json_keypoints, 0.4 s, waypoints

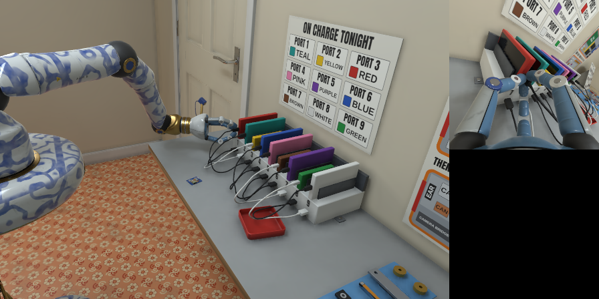R 724 132 881, 84 -53 0, -53 -84 1, 7, tips 0 -4 144, 12 6 146, -15 7 146. Base. Camera 198 -784 1367, 42 77 -47, 89 -46 4
{"arm": {"points": [622.9, 195.7, 880.8, 731.4, 142.8, 881.3, 717.1, 120.2, 881.4], "thumb": [0.0, -4.4, 143.9], "index": [11.9, 6.0, 145.7], "middle": [-14.6, 7.4, 145.6]}, "base": [0.0, 0.0, 0.000]}

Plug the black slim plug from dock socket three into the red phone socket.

{"arm": {"points": [621.2, 197.3, 880.6, 730.2, 145.2, 881.2, 715.0, 121.2, 881.3], "thumb": [0.0, -6.1, 144.2], "index": [12.5, 6.9, 144.7], "middle": [-15.1, 8.5, 145.0]}, "base": [-0.1, 0.0, 0.000]}
